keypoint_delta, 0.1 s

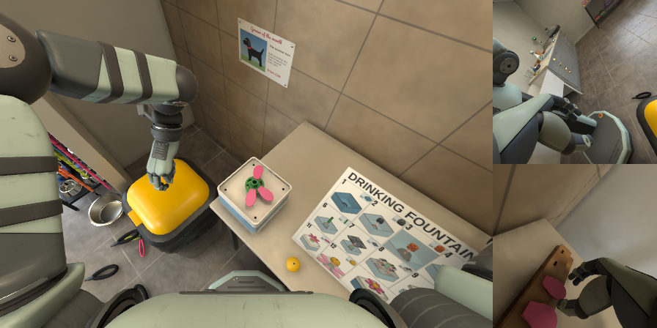R 681 644 60, -1 100 1, 62 1 -79, 34, tips 12 16 105, 20 62 105, 6 62 105, -8 33 55. L -201 471 264, 0 100 1, 27 -1 96, 34, tips 12 -16 105, 20 -63 105, 6 -63 105, -9 -34 55. Base. Head 0 57. Camera 701, 0 84 54, 100 0 0

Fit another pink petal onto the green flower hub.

R500504499497499503503499496t500500500i500501500m500499500r500500500 L500500500t500500500i500500500m500501500r500500500 B500500500 E499500
